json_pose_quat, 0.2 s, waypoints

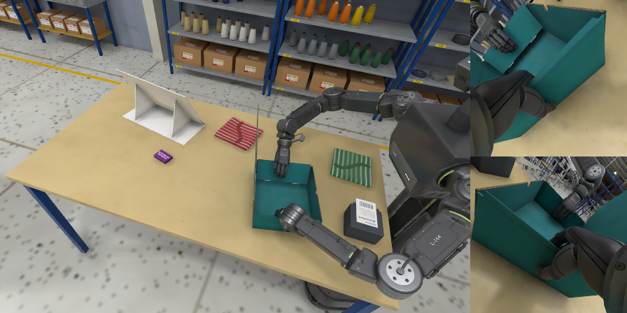R 494 -123 52, 1 11 -99, 9 99 11, 41, tips 13 15 104, 17 68 105, 4 69 105, -10 68 102, -23 67 92. L 502 138 26, 1 15 -99, 9 98 15, 4, tips 12 -32 103, 15 -48 104, 3 -49 103, -11 -47 102, -23 -47 91. Base. Camera 732 633 906, -2 -70 -72, -100 -4 7
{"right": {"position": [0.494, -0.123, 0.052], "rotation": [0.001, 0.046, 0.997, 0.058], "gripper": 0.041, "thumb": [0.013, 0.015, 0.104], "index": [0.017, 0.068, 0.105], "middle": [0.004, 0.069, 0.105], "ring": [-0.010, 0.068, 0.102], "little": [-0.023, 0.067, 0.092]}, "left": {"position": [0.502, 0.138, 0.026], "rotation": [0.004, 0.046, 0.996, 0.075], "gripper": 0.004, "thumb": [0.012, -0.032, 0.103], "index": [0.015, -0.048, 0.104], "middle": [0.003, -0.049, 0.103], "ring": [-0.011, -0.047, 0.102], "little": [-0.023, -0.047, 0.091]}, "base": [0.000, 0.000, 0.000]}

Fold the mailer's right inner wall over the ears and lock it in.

{"right": {"position": [0.494, -0.126, 0.043], "rotation": [0.000, 0.045, 0.999, 0.025], "gripper": 0.031, "thumb": [0.013, 0.021, 0.103], "index": [0.017, 0.064, 0.105], "middle": [0.004, 0.064, 0.105], "ring": [-0.010, 0.065, 0.102], "little": [-0.023, 0.065, 0.092]}, "left": {"position": [0.501, 0.139, 0.021], "rotation": [0.002, 0.044, 0.995, 0.088], "gripper": 0.000, "thumb": [0.015, -0.058, 0.090], "index": [0.017, -0.032, 0.097], "middle": [0.003, -0.044, 0.102], "ring": [-0.010, -0.042, 0.100], "little": [-0.023, -0.046, 0.091]}}
